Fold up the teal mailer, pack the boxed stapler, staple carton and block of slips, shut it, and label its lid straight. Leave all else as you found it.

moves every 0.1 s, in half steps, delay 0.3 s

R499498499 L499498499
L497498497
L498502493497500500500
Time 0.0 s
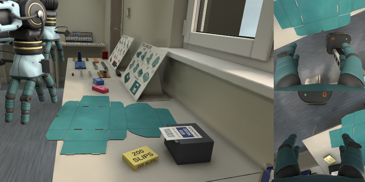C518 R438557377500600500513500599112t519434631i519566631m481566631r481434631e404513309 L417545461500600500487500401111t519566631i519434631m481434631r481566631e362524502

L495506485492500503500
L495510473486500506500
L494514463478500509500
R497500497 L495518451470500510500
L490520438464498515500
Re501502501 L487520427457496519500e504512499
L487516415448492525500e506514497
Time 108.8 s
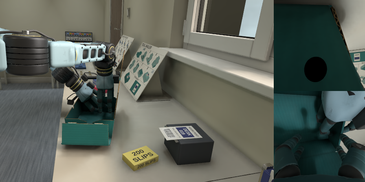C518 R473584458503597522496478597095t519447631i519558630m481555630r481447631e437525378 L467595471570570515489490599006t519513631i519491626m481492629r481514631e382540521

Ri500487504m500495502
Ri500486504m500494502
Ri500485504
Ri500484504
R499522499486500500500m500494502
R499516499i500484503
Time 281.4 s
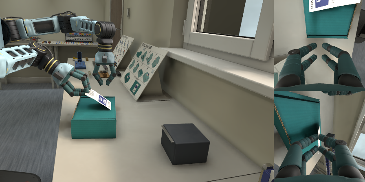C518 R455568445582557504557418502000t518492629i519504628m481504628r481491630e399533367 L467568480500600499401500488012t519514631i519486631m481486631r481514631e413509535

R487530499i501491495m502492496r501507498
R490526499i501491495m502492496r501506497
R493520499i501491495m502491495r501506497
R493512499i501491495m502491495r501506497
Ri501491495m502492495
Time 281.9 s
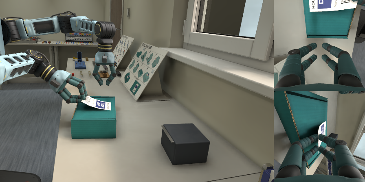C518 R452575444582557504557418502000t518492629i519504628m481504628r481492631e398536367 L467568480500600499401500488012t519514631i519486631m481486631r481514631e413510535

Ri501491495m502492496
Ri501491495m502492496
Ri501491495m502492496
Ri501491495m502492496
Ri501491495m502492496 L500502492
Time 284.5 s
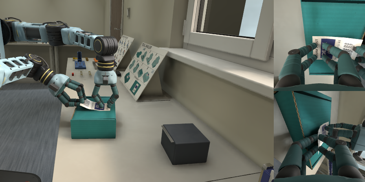C518 R451578444582557503557418502000t518492629i519504628m481504628r481492630e398538367 L473580446501600500401501488012t519514631i519486631m481486630r481514631e413521495

R501496501t500499500i500501500m500501500r500499500
R503494500t500497500i500503500m500503500r500497500 Li500498501m500497502
R503494500t500495500i500505500m500505500r500495500
R503494500t500481501i500520502m500520502r500480500
R504494501t500475501i500523503m500523503r500474500
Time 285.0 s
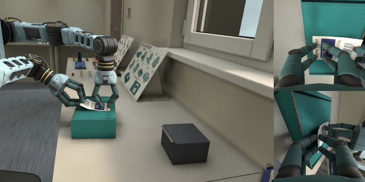C518 R451577444582557503557418502000t518490629i519505628m481505628r481491630e398538367 L473580446501600500401501488012t519514631i519486631m481487630r481515631e413521495

R504494501t500475500i500519502m500519502r500475499 Lm500496502
R501492501t500483499i500511501m500511501r500482498 Li500498502
R499496501t500487499 Li500497502
R499498501t500489500i500505500
R500498500t500500501i500498500m500495500r500501501 Lm500494502
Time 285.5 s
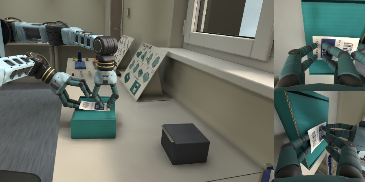C518 R453575444582557504557418502043t518468630i519527631m481527631r481468630e398537367 L473580446501600500401501488011t519514631i519487631m481487631r481515631e413521495

R500498500t500509501i500491499m500487498r500513500 Li500495502m500493502
R501496501t500516498i500482495m500479494r500523497 Li500495502
R504494501t500515498i500481494m500482494r500521496 Lm500493502
R504494501t500501500i500497499m500499500r500502500 L499508501
R503492500t500501501i500500502m500501502r500500501 Li500495501
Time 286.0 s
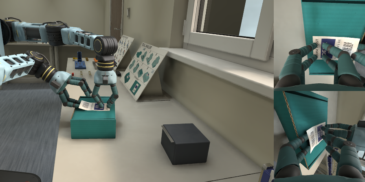C518 R453575444582557504557418502037t518469630i519522630m481522630r481470630e398537367 L473580446501600499401501488011t519514631i519486631m481487631r481515631e413521495

Ri500503503m500504503r500498501
R503494500t500501501i500502502m500502502r500499501 Li500494501m500493502
Li500494502m500493503
Rm500502501
Ri500501501 Lm500492503
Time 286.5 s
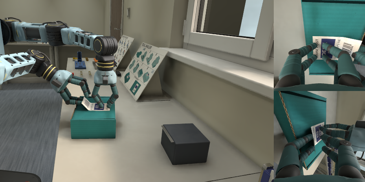C518 R454574444582557504557418502019t518477630i519513629m481515629r481479630e398536367 L473580446501600500401501488012t519514631i519486631m481486631r481515631e413521495

Rr500499501
Ri500501501
hold
Rm500501501
Ri500501500r500499500
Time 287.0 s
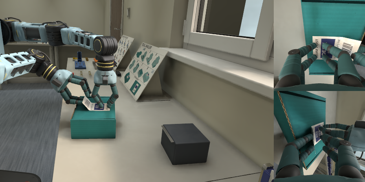C518 R454573444582557504557418502022t518476631i519515630m481517630r481478631e398536367 L473580446501600500401501488013t519514631i519485631m481486631r481515631e413521495

hold
R497500500 Lm500492502
R494502500
R487502499 Lm500491502
R484502499
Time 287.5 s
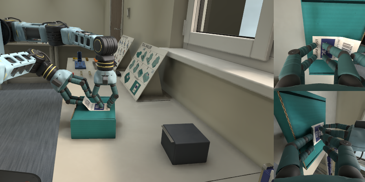C518 R454573444582557504557418502023t518476631i519516631m481518631r481478631e398536367 L473580446501600500401501488013t519514631i519485631m481486631r481515631e413521495

R483500497
R484498499t500501500 Li500495502
Lm500491503
hold
hold
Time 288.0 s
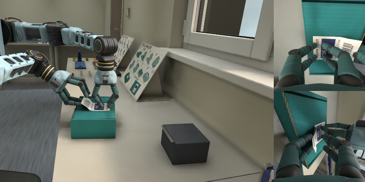C518 R453574444582557503557418502024t518476631i519516631m481518631r481475631e398536366 L473580446501600499401501488012t519514631i519486631m481486631r481515631e413521495

Li500494502
hold
Ri500509500m500509500r500502500 Li500494502
Ri500511501m500510500 Lm500492503
Ri500511501m500510501r500501500 Li500494502
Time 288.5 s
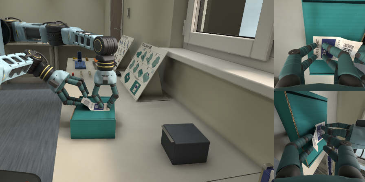C518 R452574444582557503557418502024t518476632i519516631m481518631r481476631e398537366 L473580446501600500401501488012t519514631i519486631m481485631r481515631e413521495

Ri500511501m500511500
Ri500511500m500511500
Ri500509500
hold
Lm500493502
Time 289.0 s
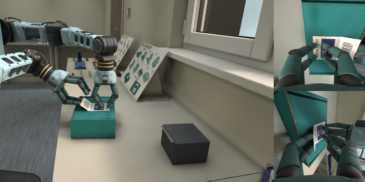C518 R451574444582557504557418502037t518477631i519530632m481531632r481478631e398536366 L473580446501600500401501488013t519514631i519485631m481485631r481515631e413521495

hold
Lm500494502
hold
hold
hold
Li500495501
R501502501 Lm500495502
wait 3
R493500502 Li500496501
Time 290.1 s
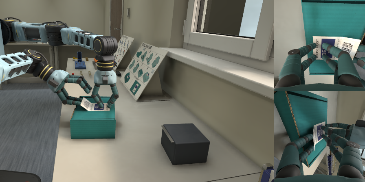C518 R451574444582557504557418502044t518477631i519537632m481537631r481478631e398537366 L473580446501600500401501488013t519514631i519485631m481485631r481515631e413521495

R489498500 Li500497501
R482498499e500492497 Lm500495502
R479498499
R479498499
R482498499 Li500498501m500496502
R487498499
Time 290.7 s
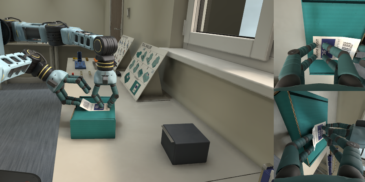C518 R450574444582557504557418502044t518477631i519537632m481537631r481478631e398537366 L473580446501600500401501488013t519514631i519484631m481485631r481515631e413521495

hold
hold
R499500501 Li500498501
hold
hold
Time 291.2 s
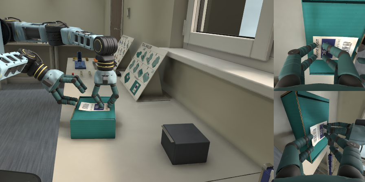C518 R447573443582557504557418502044t518477631i519537632m481537631r481478631e397536365 L473580446501600500401501488013t519514631i519485631m481485631r481515631e413521495

R496494490
R492486473 Li500499501
R492474445500500503500
R494466419499500507500
R501462392497500511500e432460407
R506464375497500517500e413456400 L497506503
R512464364498500520500e401452404 L496496501
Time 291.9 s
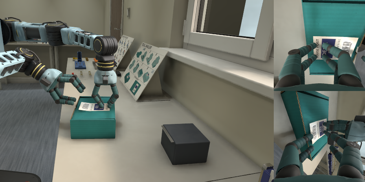C518 R446572439582558504558418502044t518477631i519537632m481537631r481478631e395535362 L473580446501600500401501488013t519514631i519485631m481485631r481515631e413521495

R513464363498500523500 L492486500
R514462361496500521500 L473480496e508474524
R510462365498502520500 L452478495i500501499m500499500e512466548
R508466385497502517500 L429484496m500503498
R505474411499502513500 L424496496
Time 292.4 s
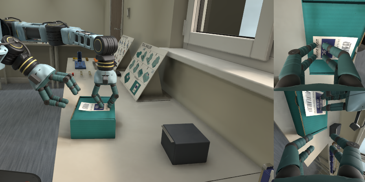C518 R447565414574567503567426504044t518477631i519537632m481537631r481478631e378526342 L473579446501600500401501488014t519514631i519484632m481483632r481515631e413521495

R505484446 L441512498
R502492474499500504500 L465524499
L484526502
L494520503
L497508503
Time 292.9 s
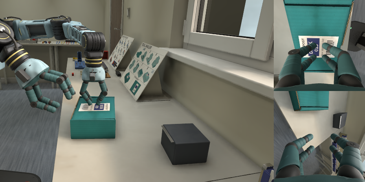C518 R449559392566575502575434504044t518477631i519537632m481537631r481478631e362522333 L462577444501600500401501488012t519514631i519485631m481485631r481515631e416515506

L496500501
L493488502
L487476502
L475478500
L465490499
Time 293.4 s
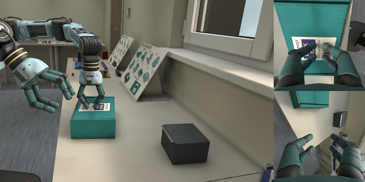C518 R449558391566575502575434504044t518477631i519537632m481537631r481478631e361522333 L460580444501600500401501488012t519514631i519485631m481485631r481515631e416516507

L469512498
L482524499
L493522502
L496514501
hold
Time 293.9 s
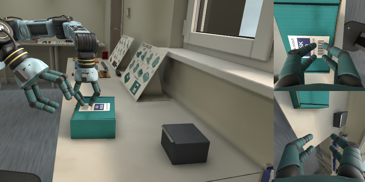C518 R449558391566575502575434504044t518477631i519537632m481537631r481478631e361522333 L456578444501600499401501488013t519514631i519485631m481485631r481515631e416514510

hold
hold
R500496497t500484500i500503500m500503500r500483500 L499494501t500513500i500486500m500487500r500512500
R500494494t500483500i500504500m500504500r500482500 L497482503t500521500i500474500m500475500r500521500
R501488490 L497460509i500472499m500472499r500518500e497476506
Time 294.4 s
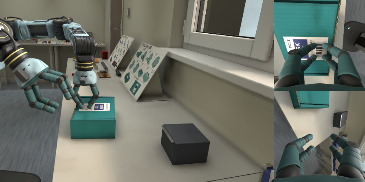C518 R449558391566575502575434504044t518477631i519537632m481537631r481478631e361522333 L455580444501600500401501488013t519514631i519485631m481485631r481515631e416516510

R500484489 L493442519i500487500m500487500
R501482484 L484436543i500499500m500498500
R504482484 L475438573m500503501
R505486486 L465444603
R505486486 L459450624m500502500e477468625
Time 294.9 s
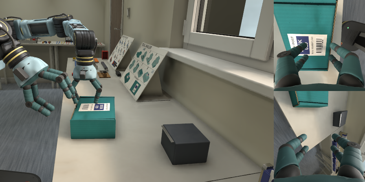C518 R449557389566575502575434505064t518460631i519540632m481540631r481461631e360522333 L454574445501600499401501488057t519535631i519461631m481461631r481534631e416513511

R505488486 L454452634i500501500e466474631
R505486486 L452454637e454476628
R505486486 L452454637e446484623
R507486484 L452454637
R505488486 L453454635
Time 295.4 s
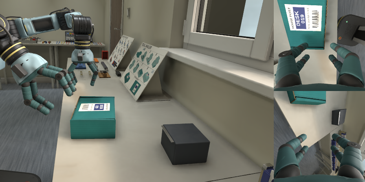C518 R451554385566575502575434505064t518460631i519540632m481540631r481460631e359521332 L447563467501600499401501488055t519535631i519464631m481464631r481535631e412505533

R505488486 L454456628
R504490487 L462464608
R504492490 L470474583
L481484548
R500498497 L491492524
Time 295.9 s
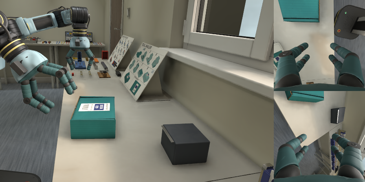C518 R452552382566575502575434505064t518460631i519540632m481540631r481460631e358521332 L438554494501600499401501488055t519535631i519464631m481465631r481535631e399504558

hold
hold
hold
hold
hold
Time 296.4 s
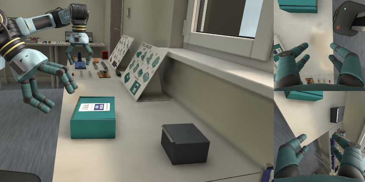C518 R453551381566575502575434505064t518460631i519540632m481540631r481460631e358521332 L435551502501600499401500488055t519535631i519464631m481465631r481535631e392505565

R497498500
hold
R496498501
hold
hold
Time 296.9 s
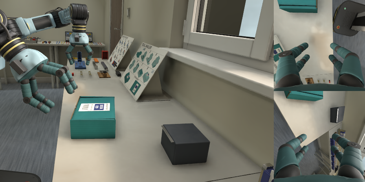C518 R453551381566575502575434505064t518460631i519540632m481540631r481460631e358521332 L435551502500600499401500488055t519535631i519464631m481465631r481535631e392505565

hold
hold
hold
hold
hold
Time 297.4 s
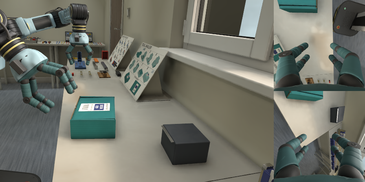C518 R453551381566575502575434505064t518460631i519540632m481540631r481460631e358521332 L435551502500600499401500488055t519535631i519464631m481465631r481535631e392505565

done
